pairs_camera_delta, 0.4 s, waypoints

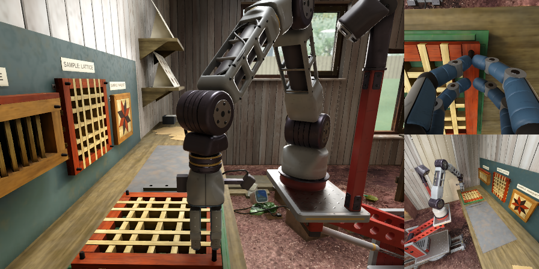R 7 206 453, 1 98 22, -1 22 -98, 0, tips 18 -7 146, 18 8 147, -18 9 146, -18 -9 146. Camera 1245, 0 -97 -23

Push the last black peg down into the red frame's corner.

position x=+1 y=+10 z=+3 rotation rx=+0.3 ry=-0.3 rz=+0.0 thumb thumb_x=+0 thumb_y=+7 thumb_z=-3 index index_x=+0 index_y=-11 index_z=-4 middle middle_x=+0 middle_y=-10 middle_z=-4 ring ring_x=+0 ring_y=+9 ring_z=-4
